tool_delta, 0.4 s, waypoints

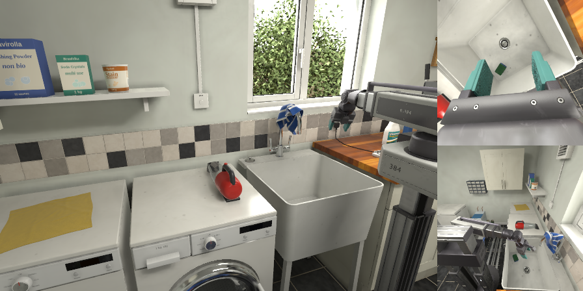R 615 317 1218, -2 91 42, 98 9 -15, 64. Base. Camera 1445, -1 31 95, 100 3 0

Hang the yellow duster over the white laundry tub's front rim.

R501500500500500500503 B500500500
